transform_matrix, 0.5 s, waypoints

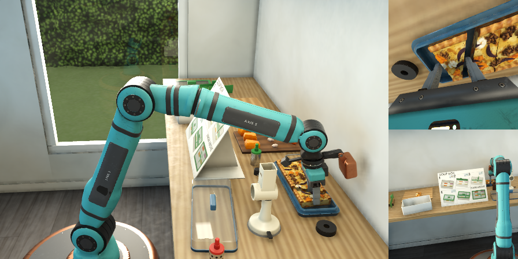R 796 295 36, 15 8 -98, -48 88 0, 56. Base. Camera 941 -797 761, -44 79 -43, 87 49 1
matrix: -0.865 -0.478 0.152 0.796 -0.470 0.878 0.084 0.295 -0.174 0.001 -0.985 0.036; gripper: 0.056
base: 0.000 0.000 0.000

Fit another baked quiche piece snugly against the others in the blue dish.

matrix: -0.865 -0.496 0.077 0.796 -0.467 0.852 0.238 0.293 -0.183 0.170 -0.968 0.043
